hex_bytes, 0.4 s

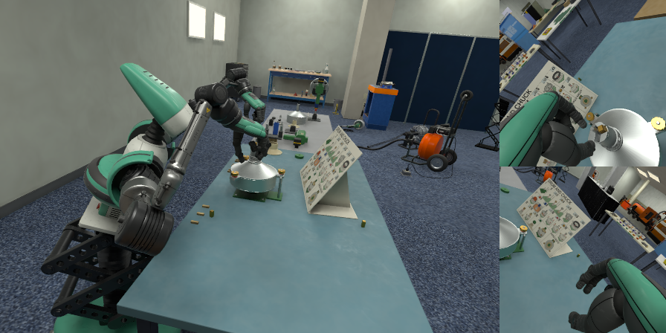R 26 282 786, 10 98 15, 90 -16 41, 36, tips 15 21 125, 23 72 126, 6 72 125, -10 40 66, -21 39 60. L 38 297 1195, 2 100 -2, -83 3 56, 11, tips 15 -28 125, 15 -66 125, 7 -43 74, -10 -40 66, -21 -39 60. Base. Camera 598, 3 37 93, 100 -8 0

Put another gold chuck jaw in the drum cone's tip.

800800800800800800A038008008008008008008008008008008008008008008006B2C2C7898CA81B4C1E20800800800800800800800800800800800800800800800800800800
